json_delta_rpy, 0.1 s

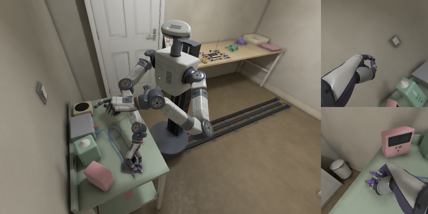R 613 283 775, 5 70 -71, 99 -13 -5, 0, tips 15 38 124, 17 57 125, 6 44 73, -10 40 65, -21 39 58. L 656 153 1132, 53 -36 -77, -63 43 -64, 0, tips 33 -78 95, 29 -109 121, 5 -40 63, -10 -37 59, -22 -37 54. Base. Camera 836 627 1598, -55 -51 -66, -71 70 5

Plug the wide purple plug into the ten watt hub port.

{"right": {"middle": {"middle_x": 0.0, "middle_y": 0.1, "middle_z": -1.7}, "ring": {"ring_x": 0.0, "ring_y": 0.0, "ring_z": -1.7}}}
